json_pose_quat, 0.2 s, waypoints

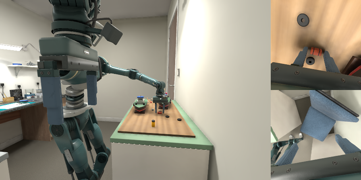R 356 -579 264, 0 0 -100, 0 -100 0, 110. L 572 156 32, 0 0 -100, -100 -5 0, 47. Base. Camera 502 -806 330, -13 98 -13, 99 13 0
{"right": {"position": [0.356, -0.579, 0.264], "rotation": [0.000, 1.000, 0.001, 0.000], "gripper": 0.110}, "left": {"position": [0.572, 0.156, 0.032], "rotation": [0.003, 0.724, -0.689, 0.001], "gripper": 0.047}, "base": [0.000, 0.000, 0.000]}

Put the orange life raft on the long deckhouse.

{"right": {"position": [0.355, -0.579, 0.264]}, "left": {"position": [0.571, 0.156, 0.027], "rotation": [0.000, 0.723, -0.691, 0.000]}}
